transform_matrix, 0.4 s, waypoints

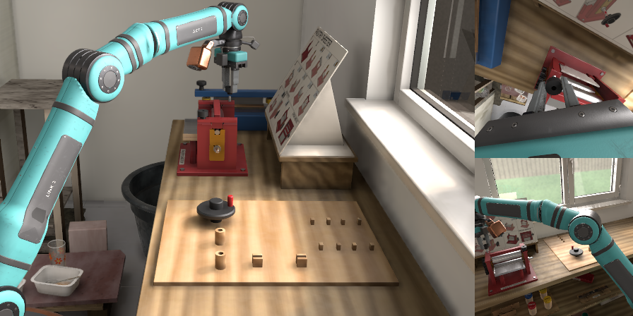R 323 854 992, 1 0 -100, 87 -50 1, 29. Base. Camera 994 -902 1459, -32 88 -35, 94 35 2
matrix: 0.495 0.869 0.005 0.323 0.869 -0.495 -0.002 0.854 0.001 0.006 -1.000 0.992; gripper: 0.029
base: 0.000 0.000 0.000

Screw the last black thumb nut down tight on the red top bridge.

matrix: 0.509 0.861 0.005 0.323 0.861 -0.509 -0.001 0.854 0.002 0.005 -1.000 0.980; gripper: 0.019
base: 0.000 0.001 0.000
